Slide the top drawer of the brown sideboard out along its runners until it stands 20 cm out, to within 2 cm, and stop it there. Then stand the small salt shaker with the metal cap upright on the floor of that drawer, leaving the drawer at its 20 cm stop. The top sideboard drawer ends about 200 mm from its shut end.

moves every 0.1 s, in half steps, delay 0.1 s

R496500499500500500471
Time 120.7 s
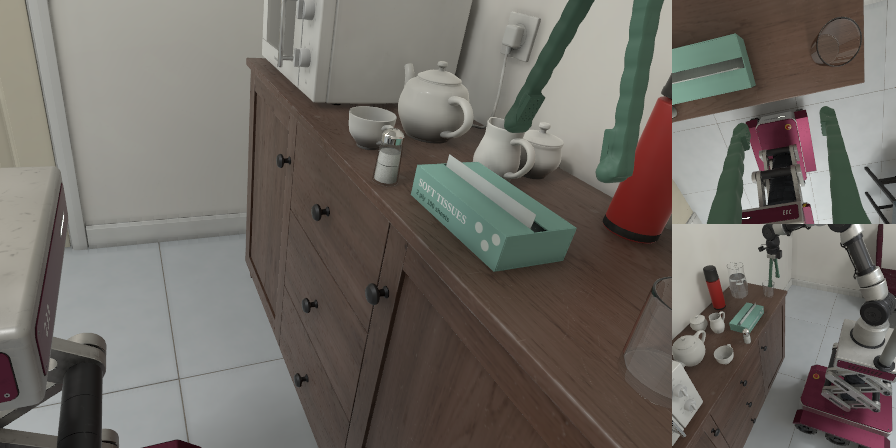C529 R551534351500600500537500407096e466439334

R491502508
R479510521501500499500
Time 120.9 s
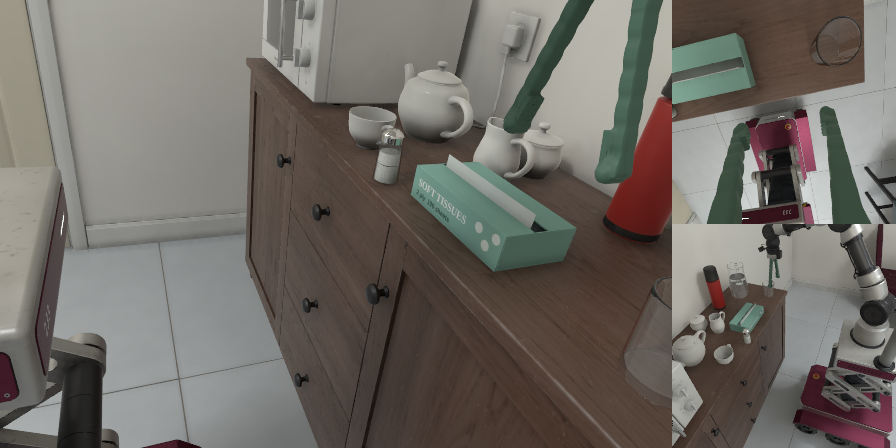C529 R550534352500600500537500407096e466439334

R467518537501500496500
R456524546502500494500
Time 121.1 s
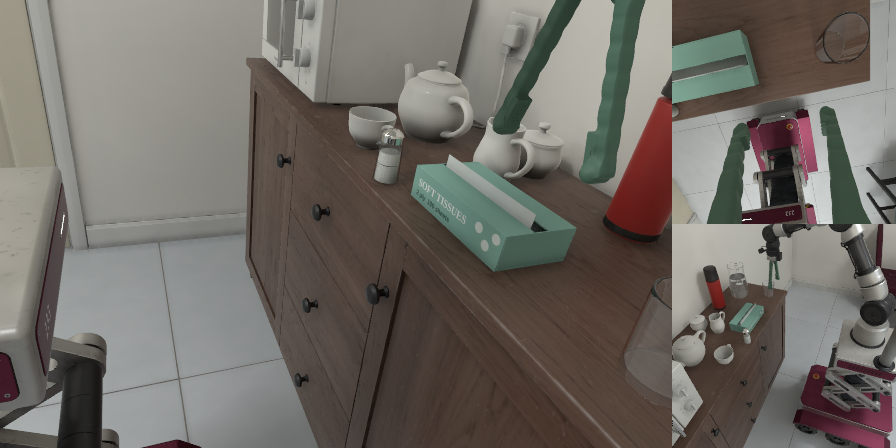C529 R548536355501600500537500407096e465439334

R448530558504500493500
R442534569505500491500
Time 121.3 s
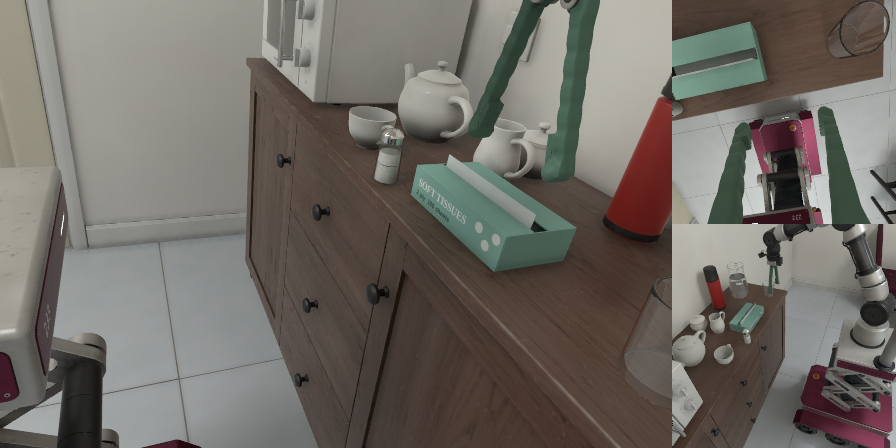C529 R544538359503600500537500407091e462437336

R436538575504500490500
R432540576504500490500
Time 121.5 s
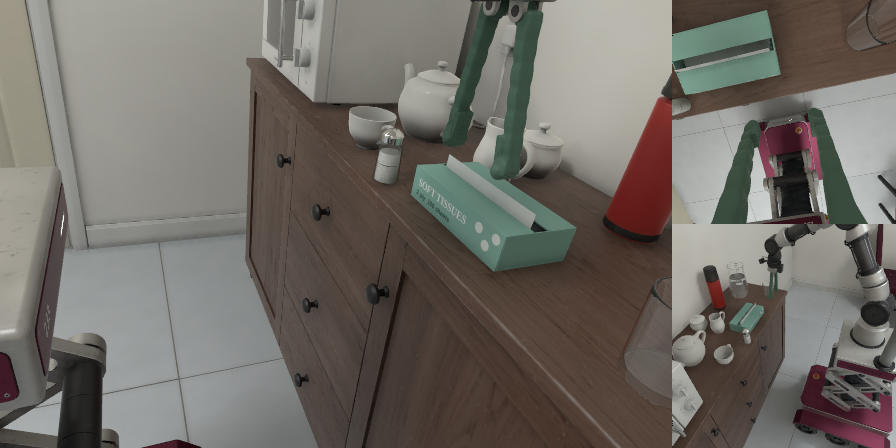C529 R537543368507600502537500407067e458434338

R432540579505500488500
R434538578506500487500
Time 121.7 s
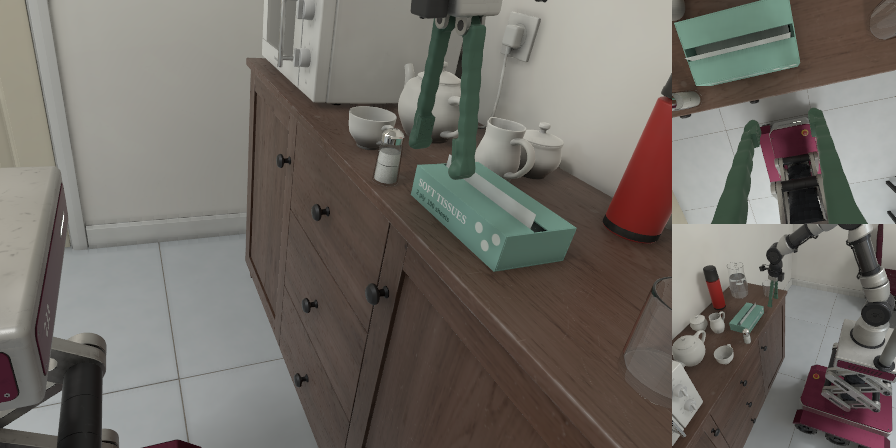C529 R530548377511599504537499407067e454433342

R434540578506500487500
R435540576505500488500
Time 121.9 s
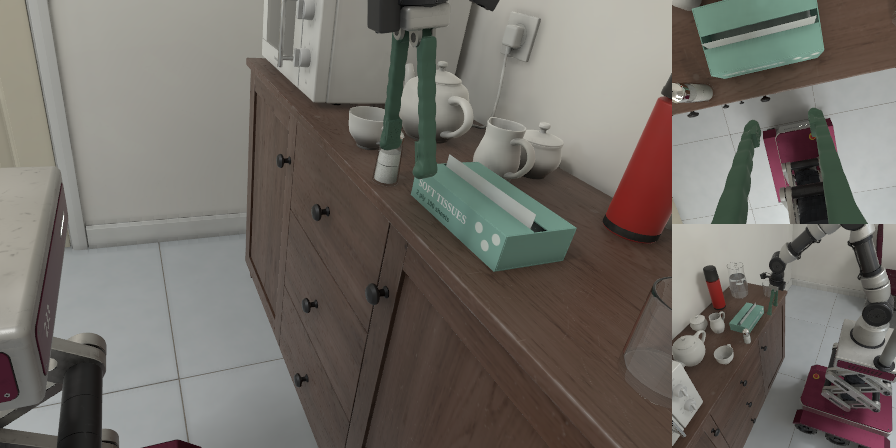C529 R523552385516599506537499407067e451431345

R434540578505500488500
R434538578506500487500
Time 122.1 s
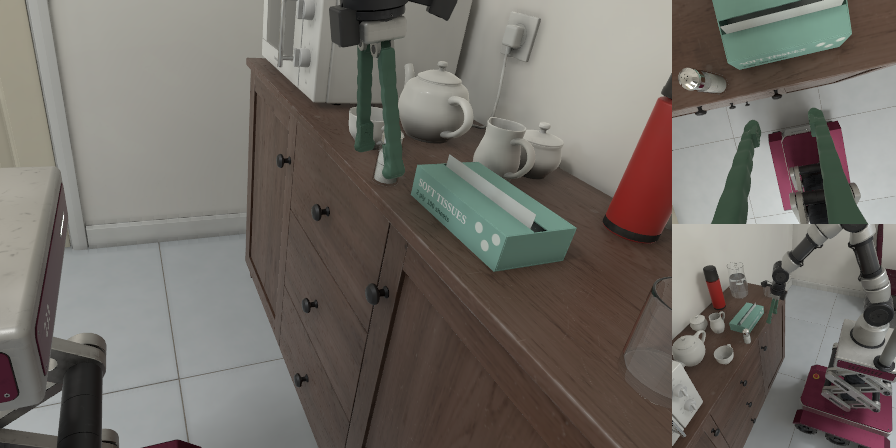C529 R516557394520598507537499407067e448431350

R435538576506500487500
R436538575506498487500
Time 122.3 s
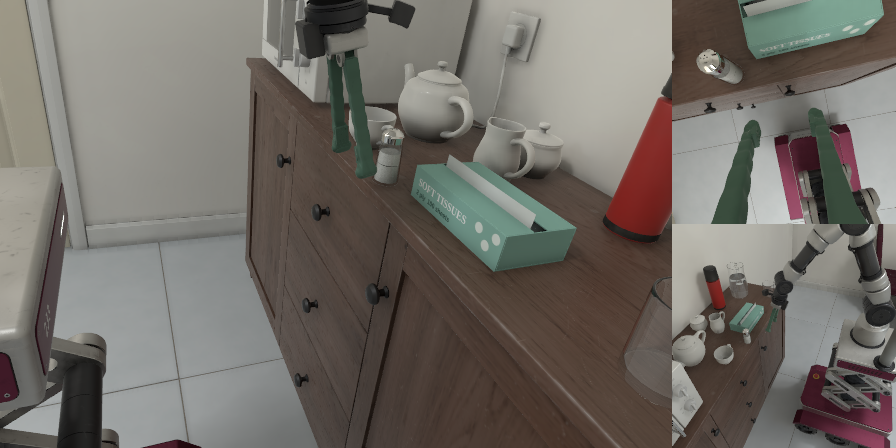C529 R511560400524597509537500407067e445431356

R436538572505498488500
R436538572505500488500
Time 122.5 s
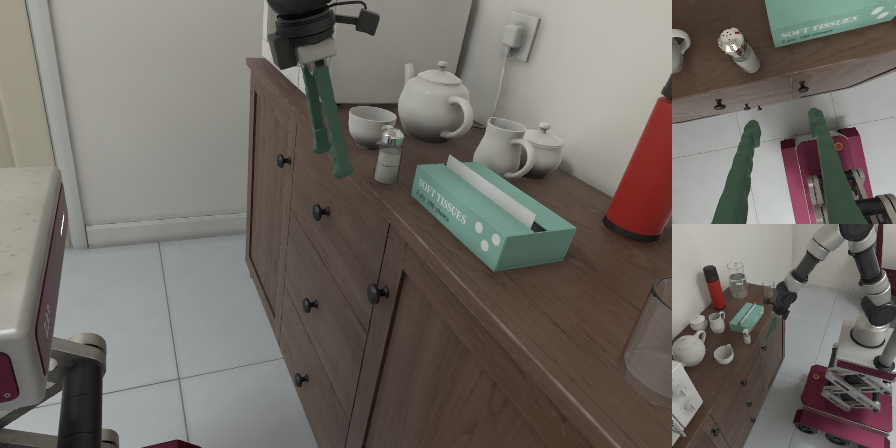C529 R505565409529595511537500407067e441432364

R436538575503500487500
R436540575503500487500
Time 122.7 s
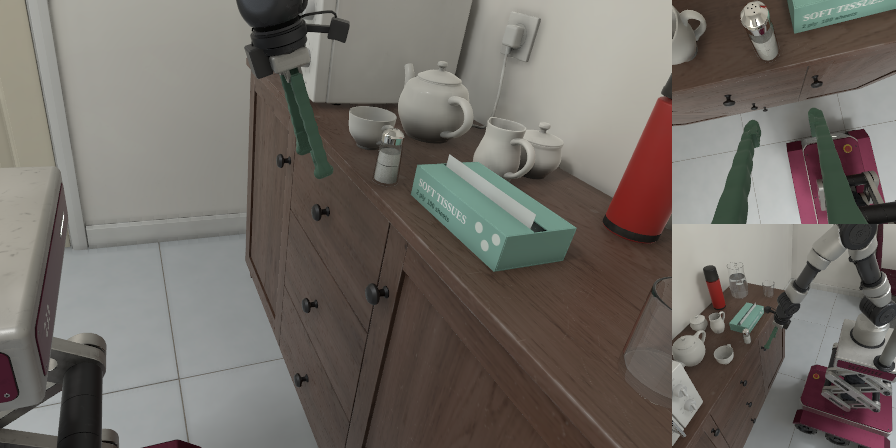C529 R497570418533593513537500407067e435435374

R438542576505500488500
R444548578505498488500
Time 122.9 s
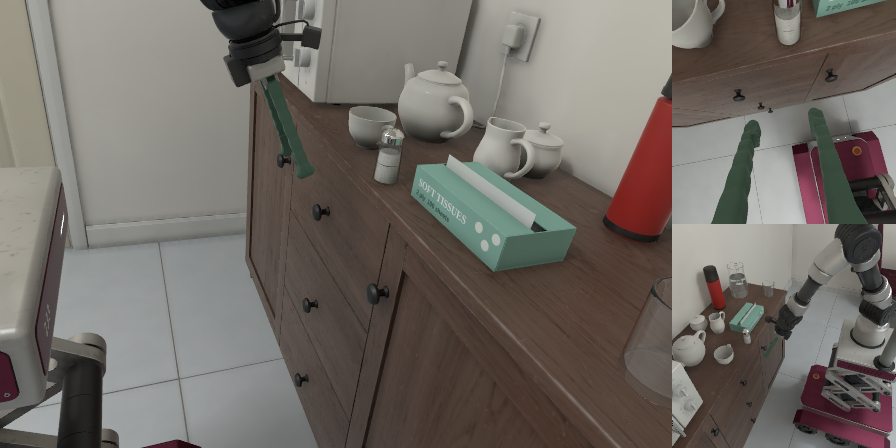C529 R491575426537592514536500407067e426439385

R454556582505498488500
R471564581505500488500
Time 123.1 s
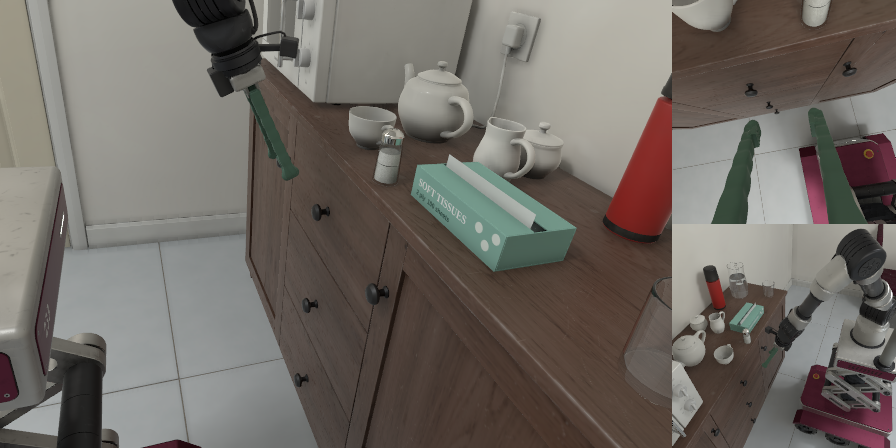C529 R486579433540590516537500407067e417445395

R488570577504500490500
R506572572
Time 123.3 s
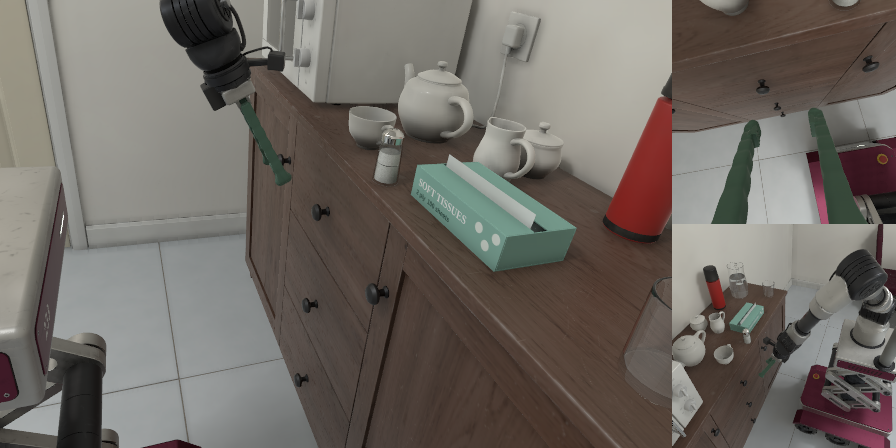C529 R483588444544588517537500407067e409453405

R522570560503500497500
R534564546
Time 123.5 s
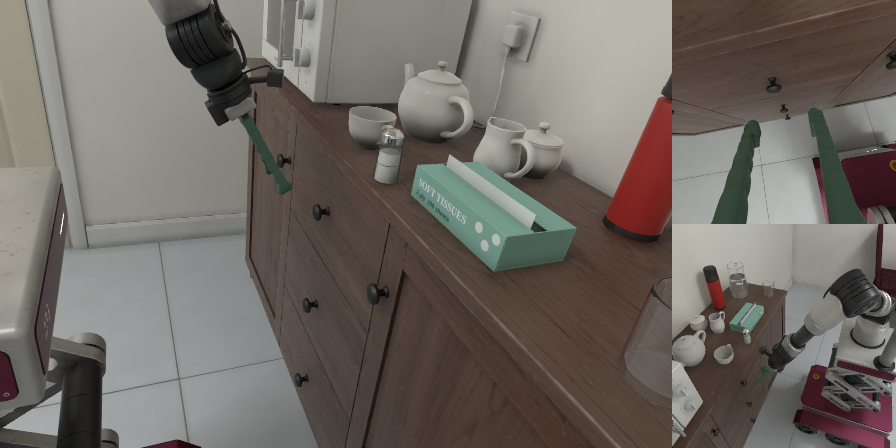C529 R484594450546587517537499407067e407463412

R536554535
R538544526
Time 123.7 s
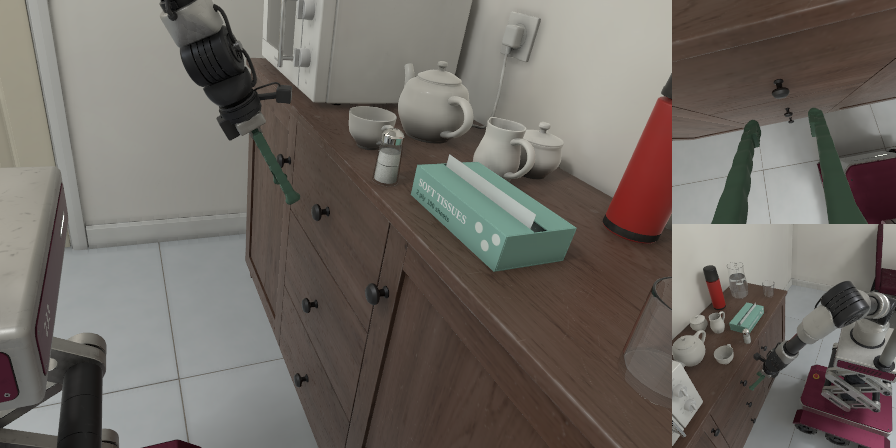C529 R487601456546587518536499407067e410471417

R535536518
R528526514
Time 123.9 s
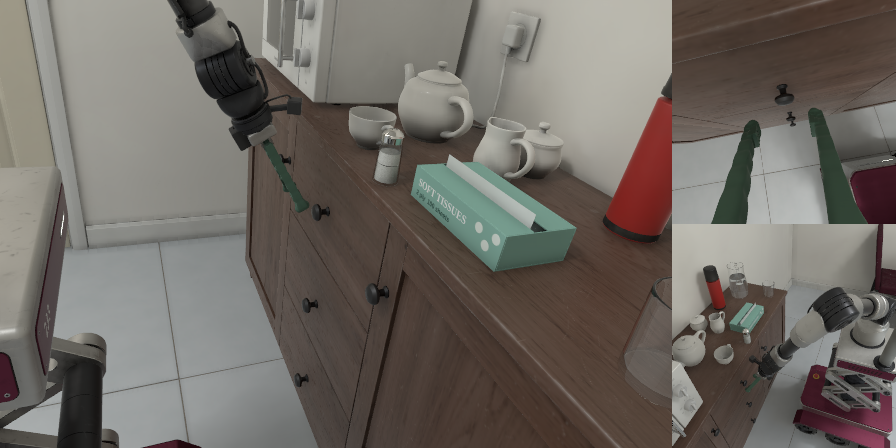C529 R493607460546587518536500407067e415476420

R519518509
R509510502
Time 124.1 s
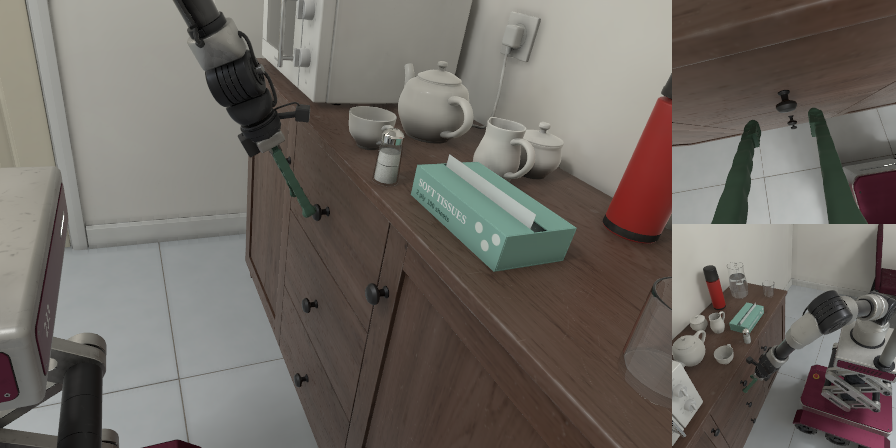C529 R496610461546587518537500407067e418480421

hold
hold
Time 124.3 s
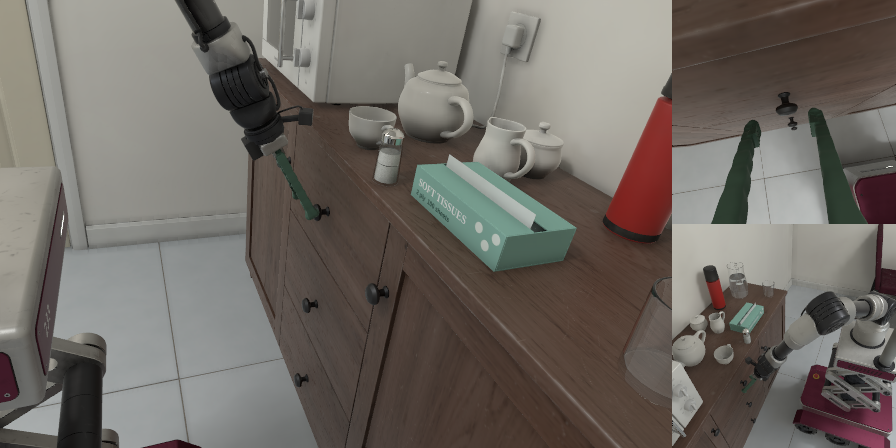C529 R497611461546587518537500407067e420481422

hold
hold
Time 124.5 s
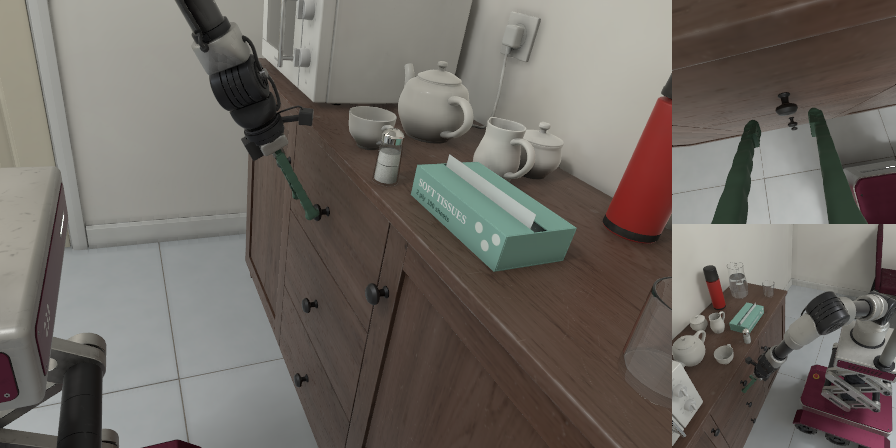C529 R497611461546587518537500407067e420481422

R496498499
R494496498
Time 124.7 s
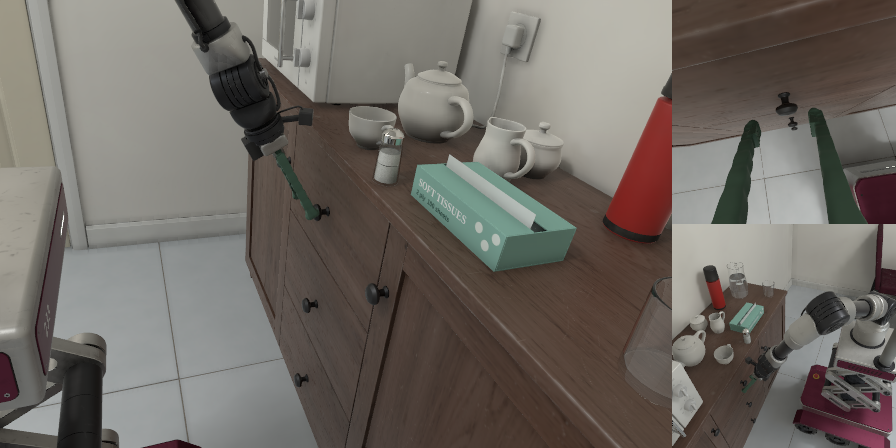C529 R497611461546587518537500407067e420481422

hold
hold
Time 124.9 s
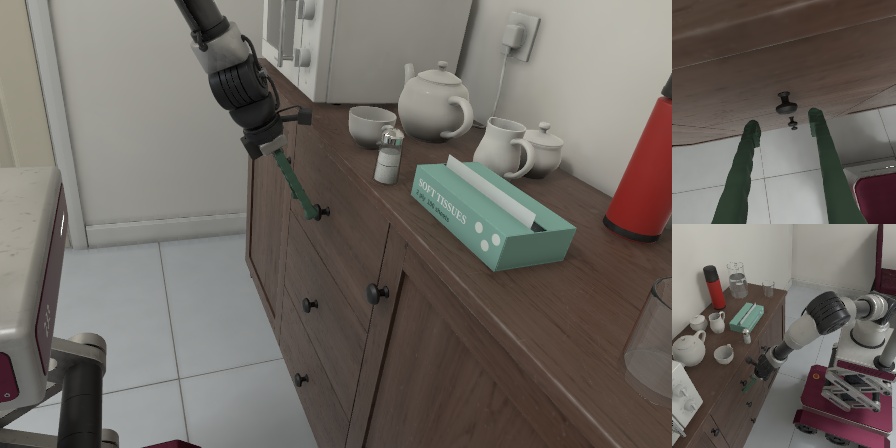C529 R496611461546587518537500407067e420481422

hold
R506510500
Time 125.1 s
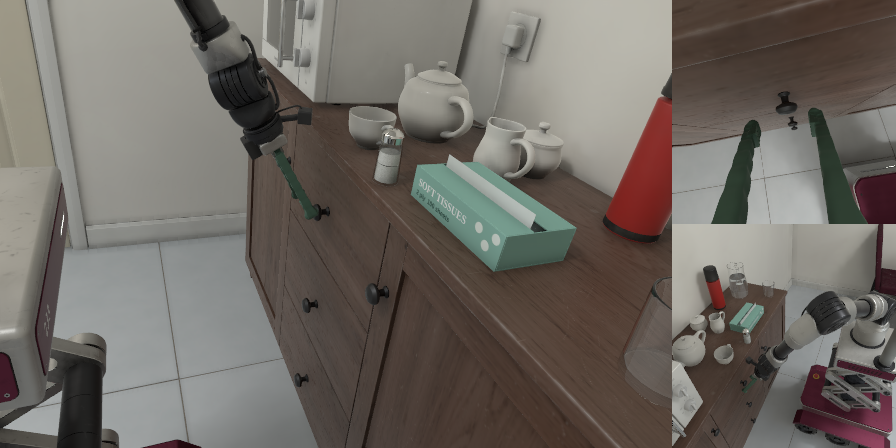C529 R496611461546587518537500407067e419481422

R514520502
R518526500
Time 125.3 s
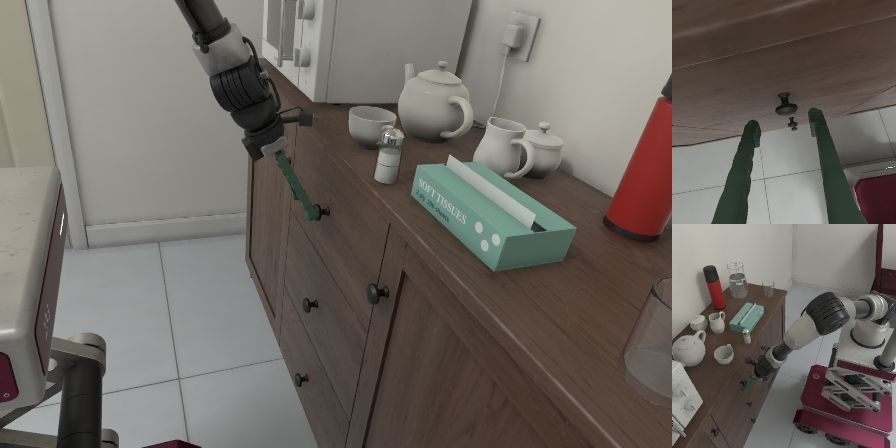C529 R497611461546587519537500407067e420481422

R516522501
R513516501
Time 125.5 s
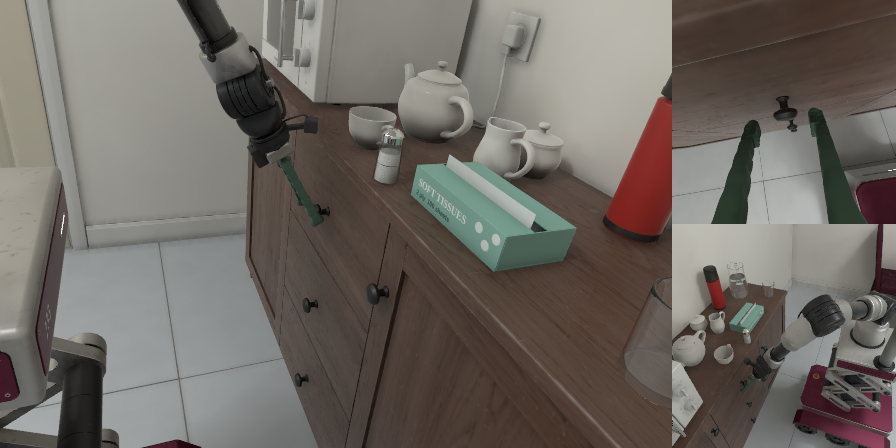C529 R500615462546587518537500407067e422484423

R510514501
hold
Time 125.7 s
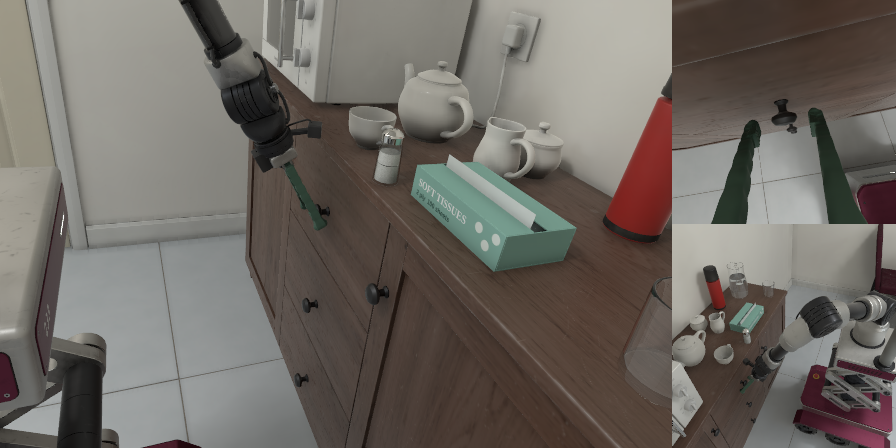C529 R502617462546587518537500407067e424486423

hold
hold
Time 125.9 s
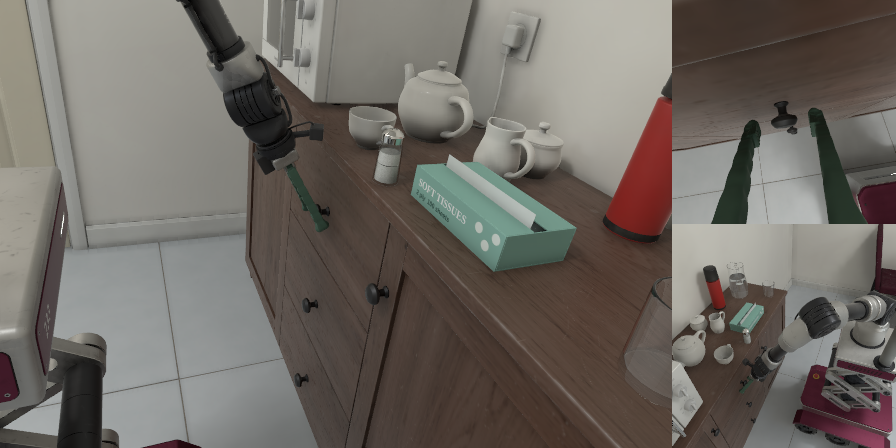C529 R502617462546587518537500407067e425487423

R497500497500500500460
R497500497500500500460
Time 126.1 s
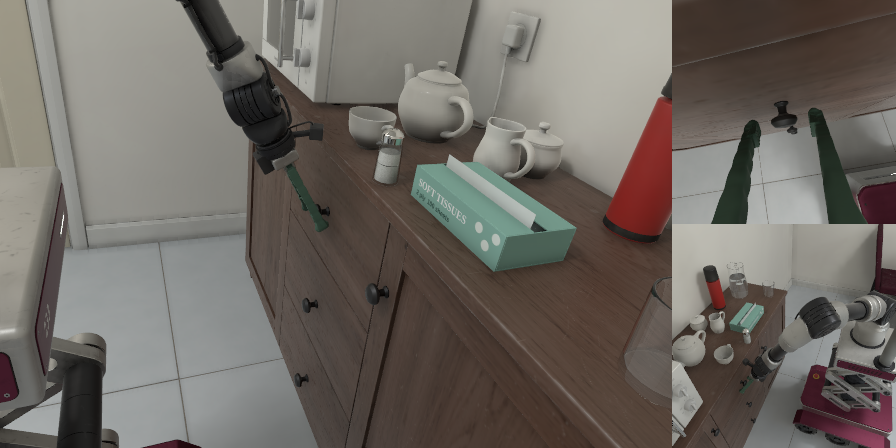C529 R502617462546587518537500407066e425487423

R497498497499500499460
R499498499499500499463
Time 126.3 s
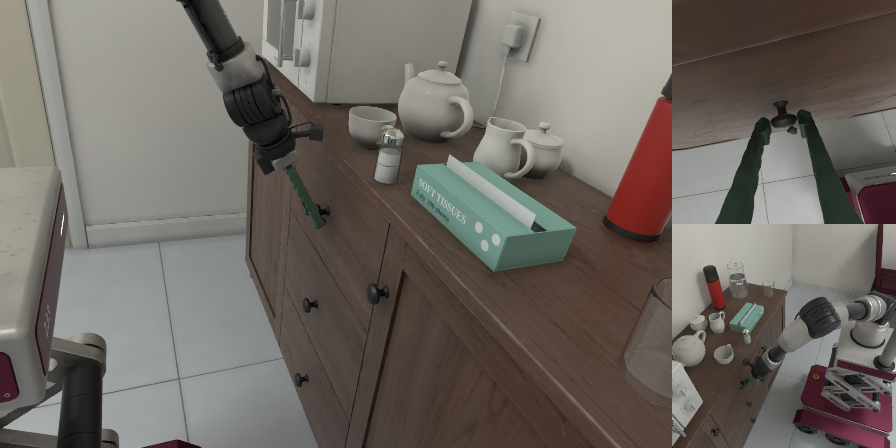C529 R502617462546587518537500407032e425487423

hold
hold
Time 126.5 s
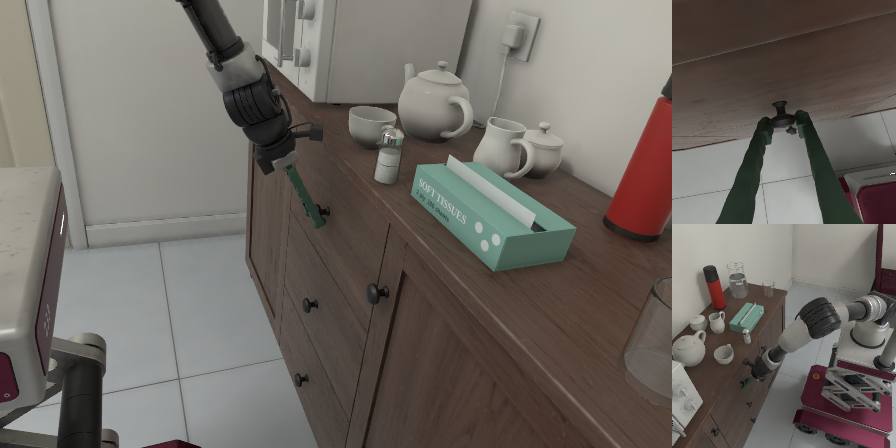C529 R502617462546587518537500407031e425487423

R492498500
R483498495
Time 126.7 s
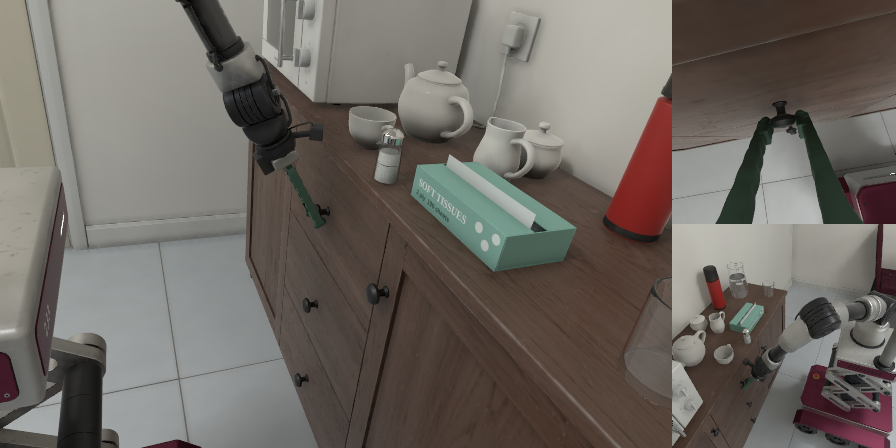C529 R502617462546587518537500407031e425487423

R468498491
R451498483
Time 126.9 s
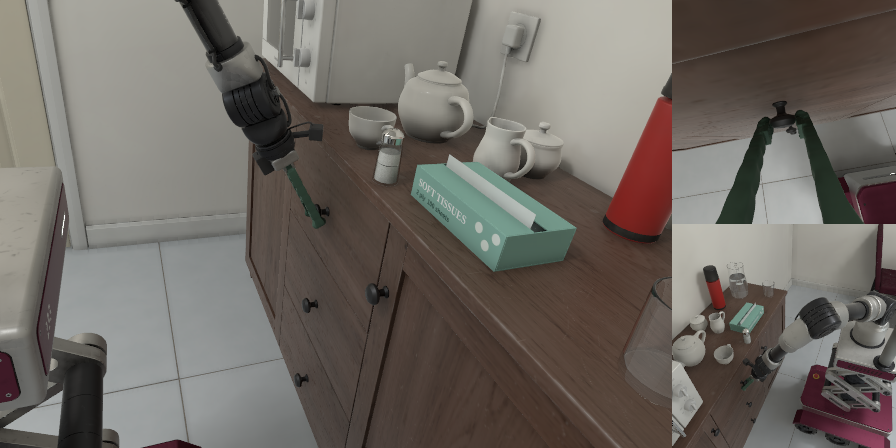C529 R502617462546587518537500407031e424487424

R438498477
R429498474
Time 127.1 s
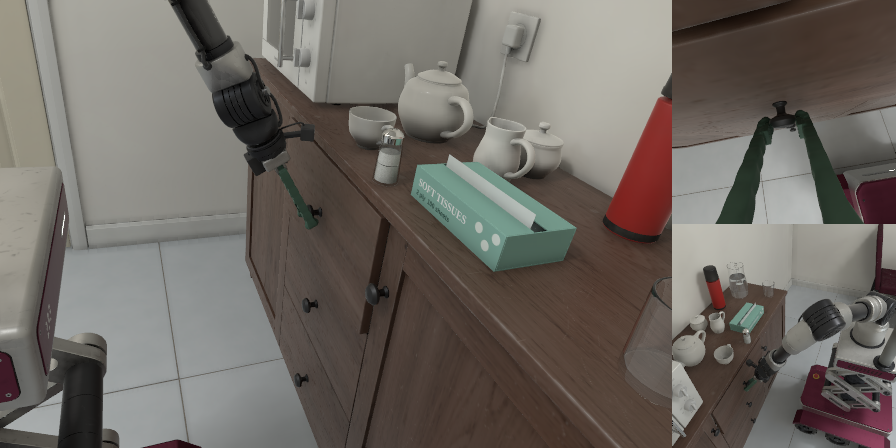C529 R497617460547587518537500407031e421487424

R422498471
R414498467
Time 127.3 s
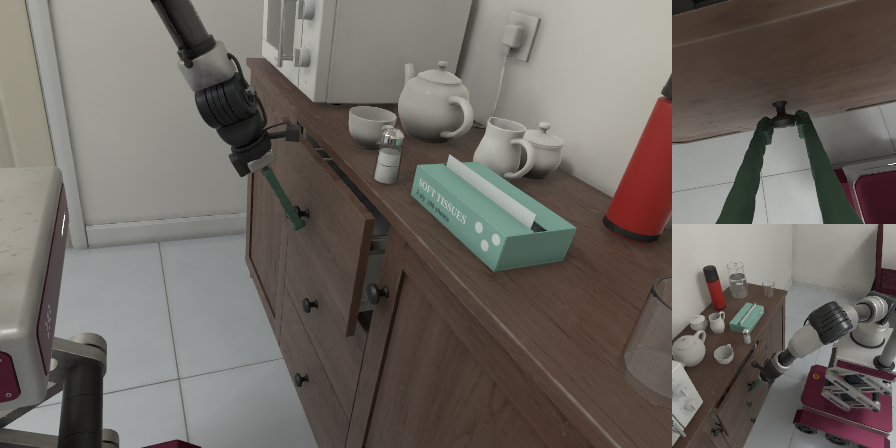C529 R490617457547586519537500407031e415486424

R412498467e445504502
R413498465e445502499
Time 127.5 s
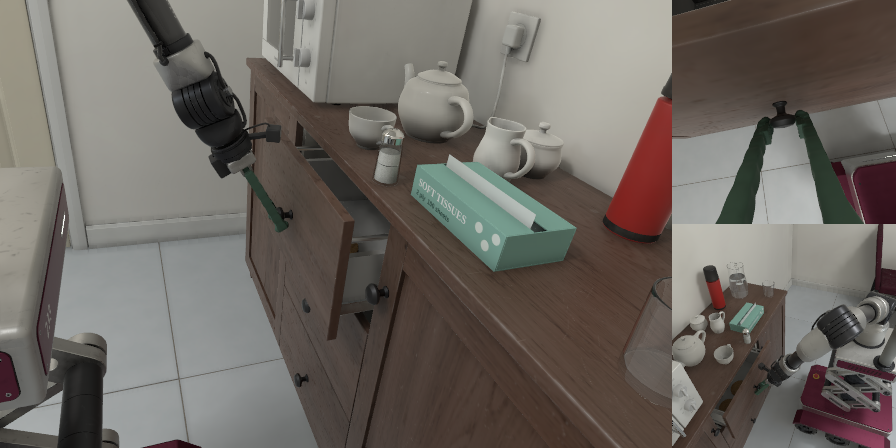C529 R484617455547586519537501407031e407485424

R416498468
R423498469497500500500
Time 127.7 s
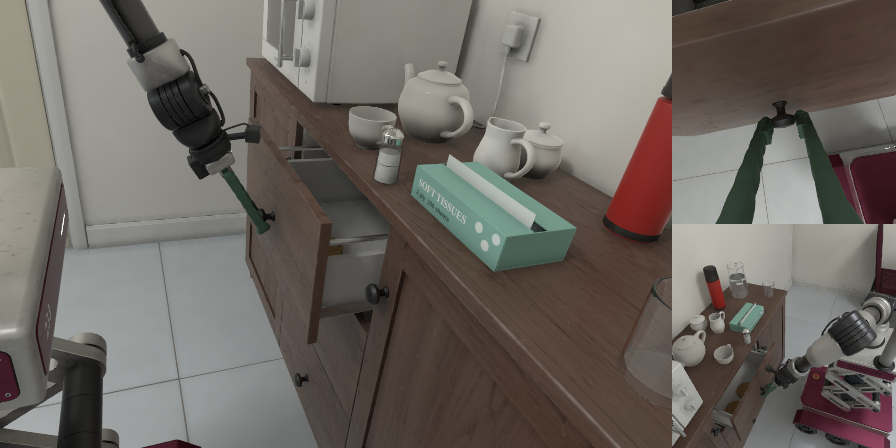C529 R474617451547586519537501407031e397485424

R430498473
R439498475
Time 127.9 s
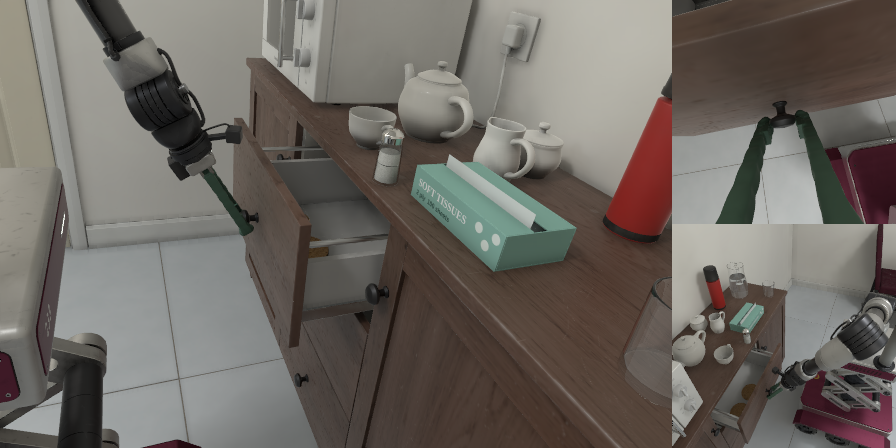C529 R467617448547586519537501407031e390485423

R445498478
R452498482
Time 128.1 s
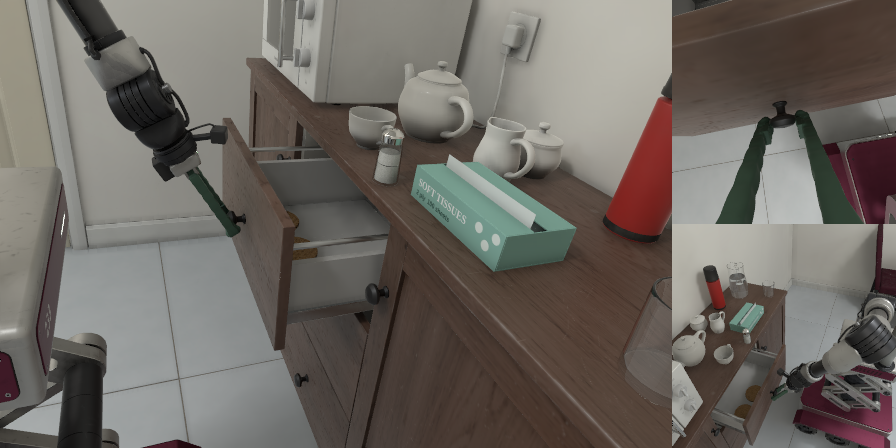C529 R463617446547586519537501407031e385485422

R459498483
R467498486
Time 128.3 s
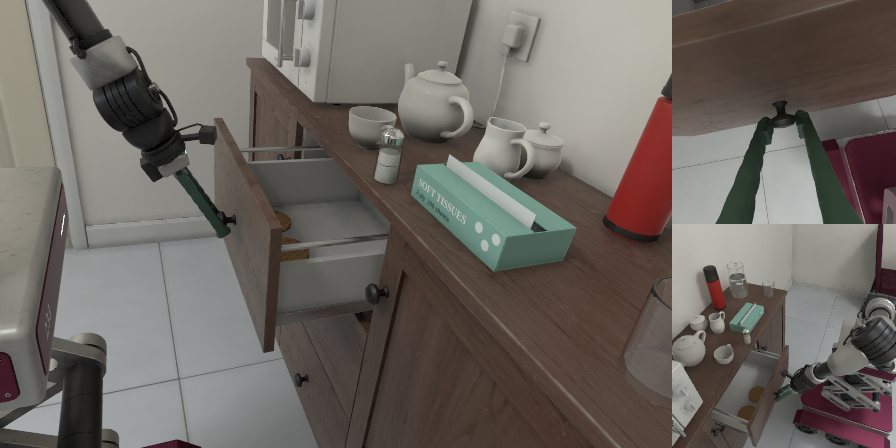C529 R458617444547586519537501407031e381485421

R474498490
R483498493
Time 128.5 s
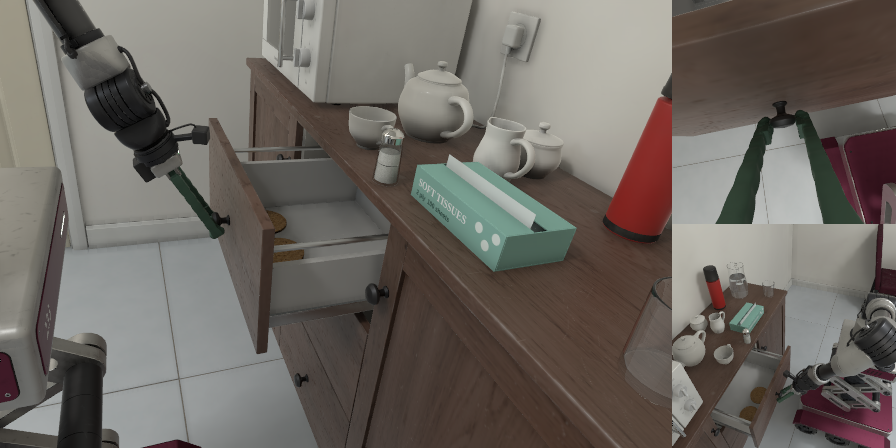C529 R456617444547586519537501407031e378485420

hold
hold
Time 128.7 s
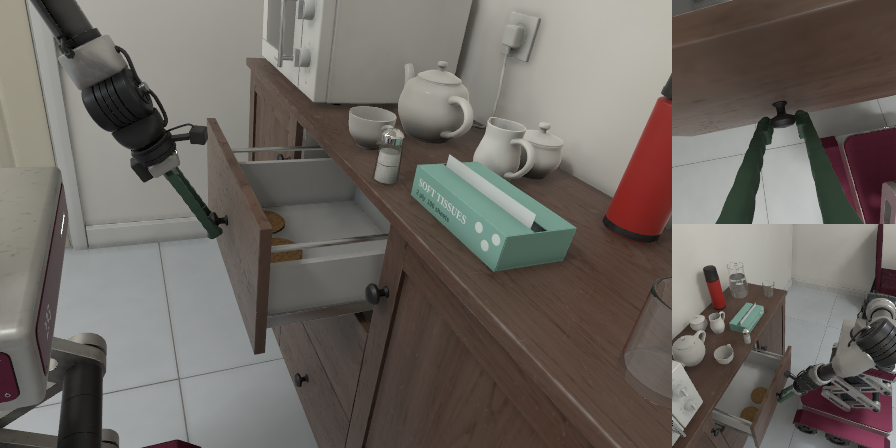C529 R456617443547586519537501407031e377485420

R488498495497500500533
hold
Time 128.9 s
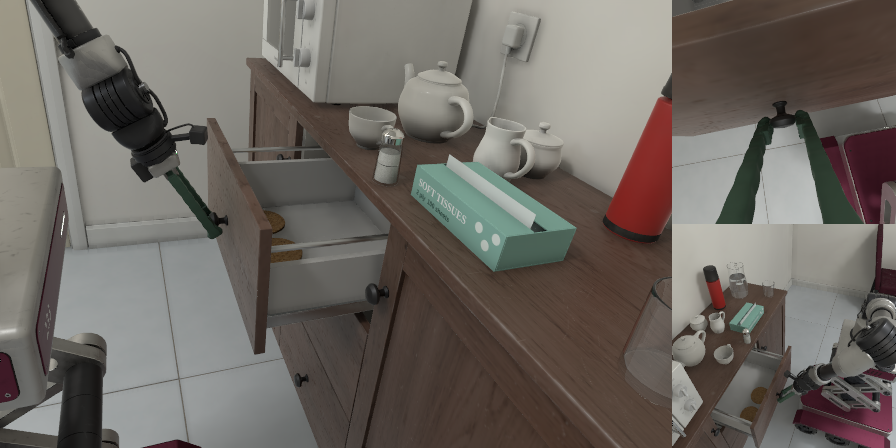C529 R456617443547586519537501407031e377485420

hold
hold
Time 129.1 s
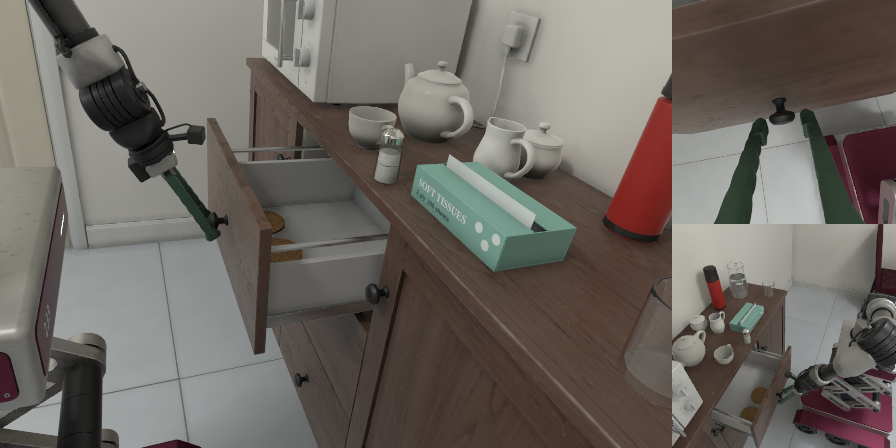C529 R454617443546587519537500407058e377485419

R500500500
hold
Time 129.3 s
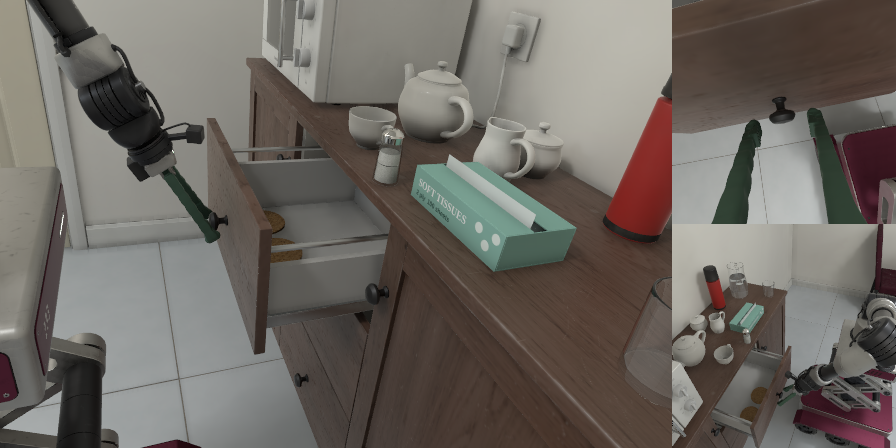C529 R454617443546587518537500407064e377485419

R493490496
R483472493499500504500
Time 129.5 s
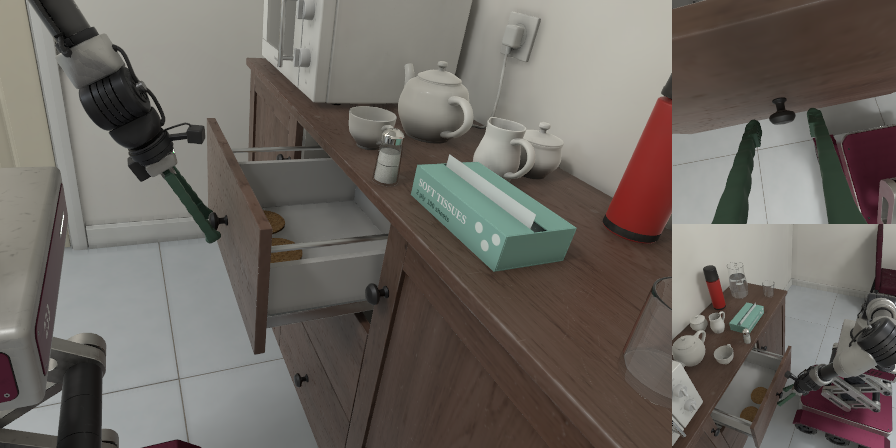C529 R454617443546587518537500407064e377485419

R475452489498500509500
R472436486495500512500
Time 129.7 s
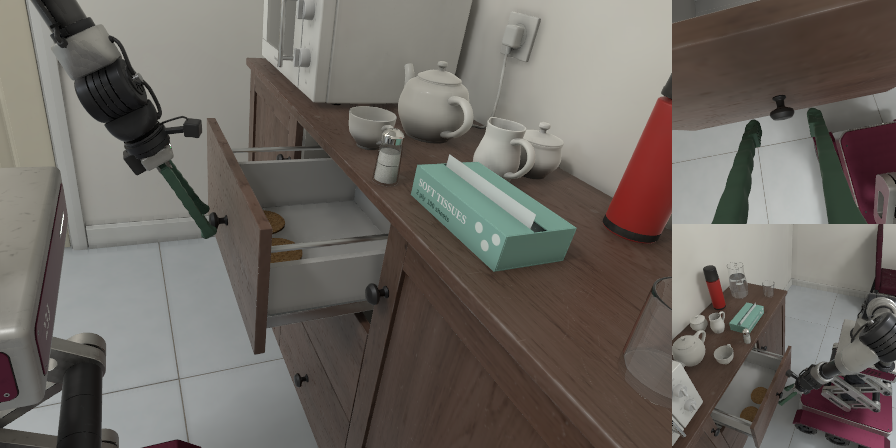C529 R452613442545588518537500407064e377481418

R472422483493500517500
R478408483490500523500
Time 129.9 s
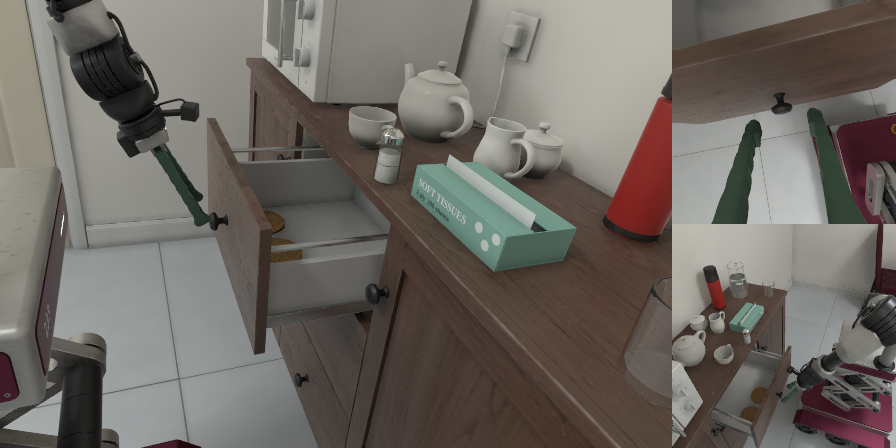C529 R449606440540590516537500407064e381472414

R489398485487494526500
R501396487489484525500
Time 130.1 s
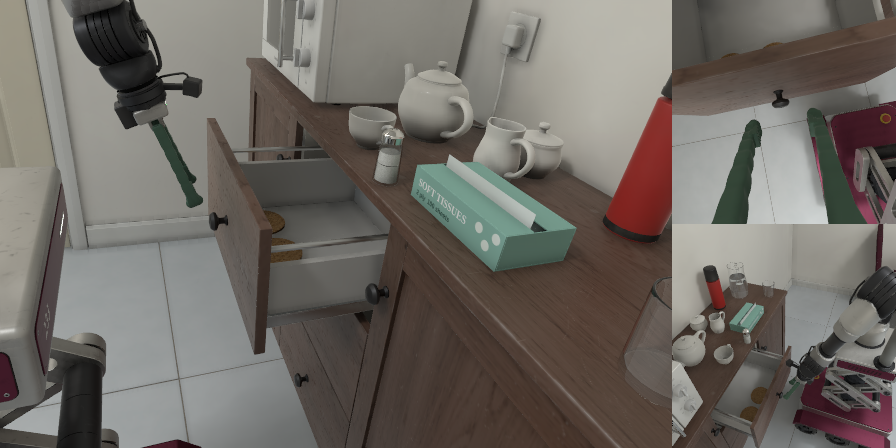C529 R448596439532594513537500407064e390458407

R513398488491474519500
R523402489492466512500
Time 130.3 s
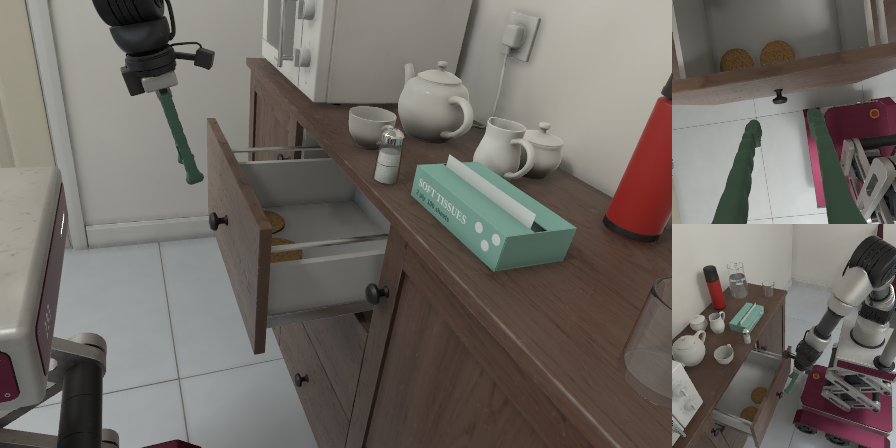C529 R448585437523597512544500410064e405445397

R533412490495464506500
R543422490497464503500
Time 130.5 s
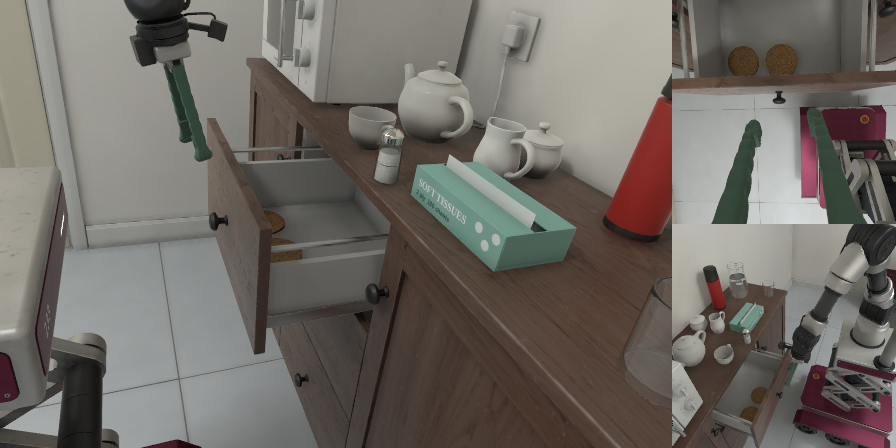C529 R452574436518598512556500417064e415437386

R552434487499462501500
R557446487500462500500
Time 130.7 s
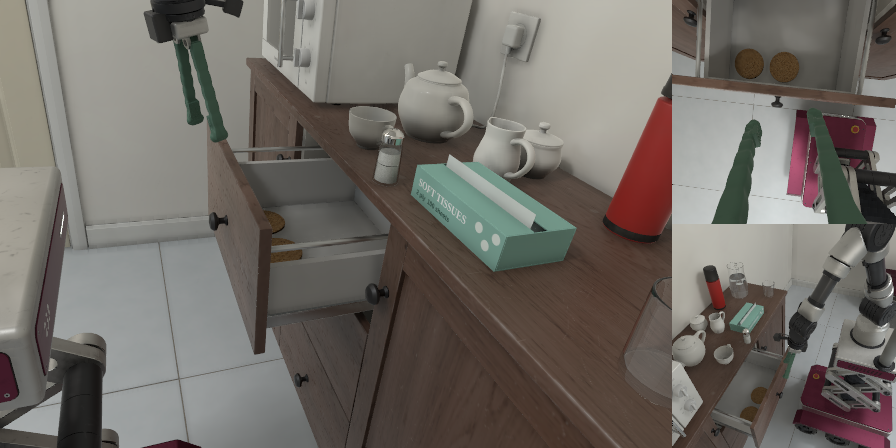C529 R457566435516598514567500425064e422433377

R560454489500462500500
R563460489500462500500
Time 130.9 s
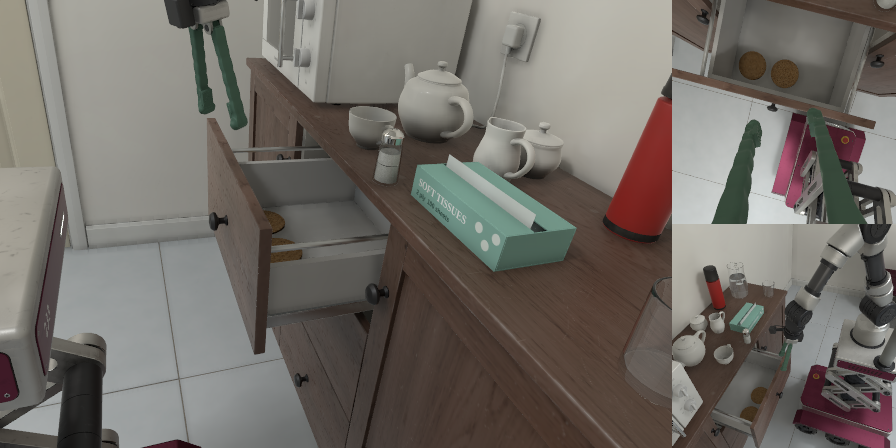C529 R464561434514598516577500436064e427431369

R566466489500464500500
R566470489500464500500
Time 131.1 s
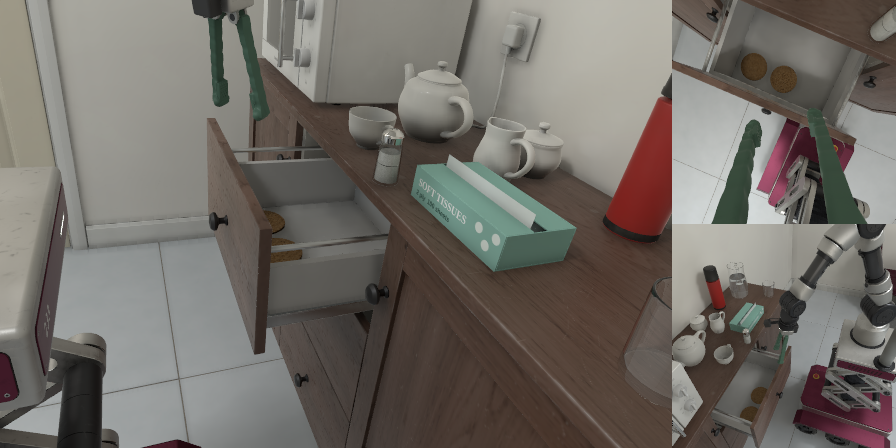C529 R471557432511598518585500447064e432430364

R567474490500462500500
R569476489500462500500
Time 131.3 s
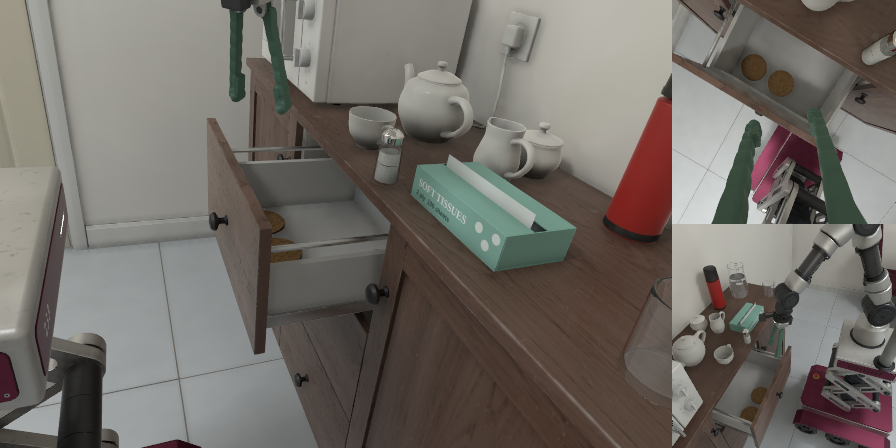C529 R478554431509598519592500460064e437430360

R570478487500462500500
R573480487500462500500
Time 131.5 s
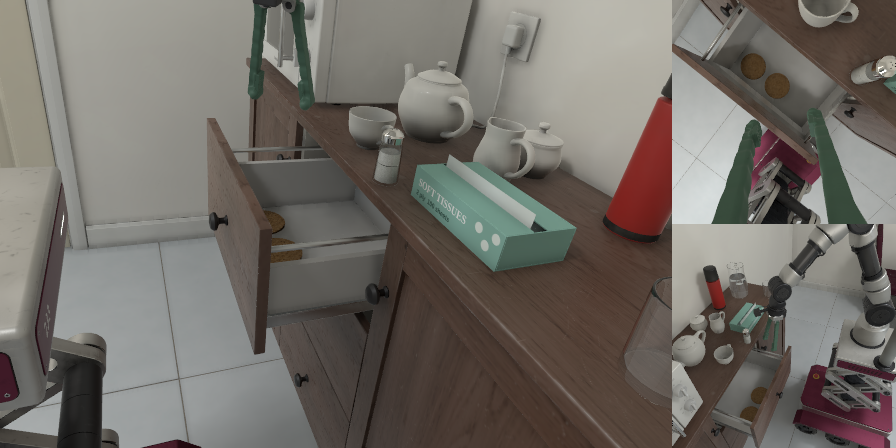C529 R486551430506598520596500473064e443431357

R574480489500464500500
R577478488500464500500
